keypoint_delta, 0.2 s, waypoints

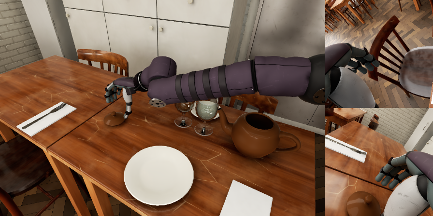R -169 419 588, -37 93 5, -71 -31 63, 79, tips 15 -5 140, 21 89 140, 4 89 141, -12 90 136, -27 93 121. L 184 238 69, 0 100 0, 97 0 23, 114, tips 15 24 137, 21 -109 141, 4 -109 141, -13 -110 136, -28 -111 118. Camera 1238, -1 59 81, 100 1 0

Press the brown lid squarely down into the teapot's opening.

R500499500503502496497500502t500500500i500500500m500500500r500500500 L500500500500500500500500500
